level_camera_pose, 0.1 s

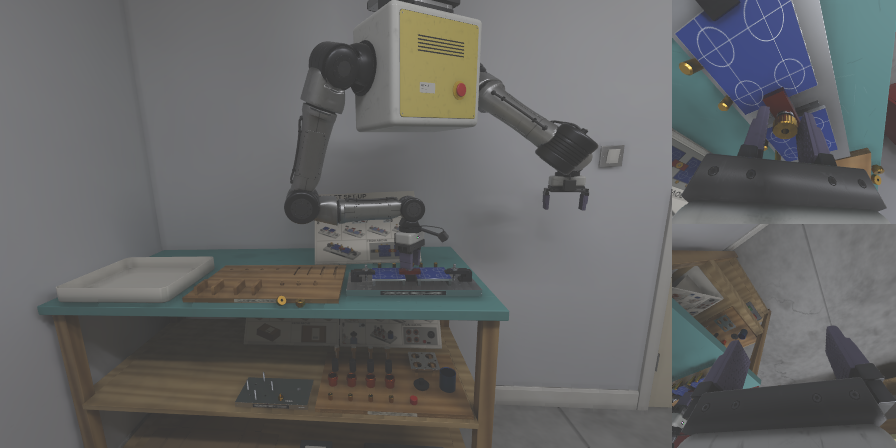R 781 190 1085, -1 100 0, 93 1 -37, 94. L 219 327 950, 0 100 0, -66 0 -75, 36. Base. Camera 1228, -1 20 98, 100 4 0
R695548521499600500593501463094 L555582488500600500434500425036 B500500500

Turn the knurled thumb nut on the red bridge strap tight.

L555582488500600500479500402036
